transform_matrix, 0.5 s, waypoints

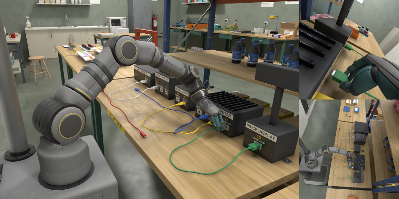R 594 0 43, 29 -9 -95, -17 -98 5, 14, tips 13 26 104, 17 55 105, 4 50 104. Base. Camera 27 -592 444, 41 84 -35, 90 -44 0
matrix: 0.943 -0.167 0.287 0.594 -0.145 -0.985 -0.095 0.000 0.299 0.048 -0.953 0.043; gripper: 0.014; thumb: 0.013 0.026 0.104; index: 0.017 0.055 0.105; middle: 0.004 0.050 0.104
base: 0.000 0.000 0.000

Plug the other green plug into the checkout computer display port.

matrix: 0.943 -0.166 0.288 0.605 -0.145 -0.985 -0.095 0.003 0.299 0.048 -0.953 0.043; gripper: 0.000; thumb: 0.016 0.043 0.099; index: 0.017 0.040 0.100; middle: 0.004 0.048 0.103
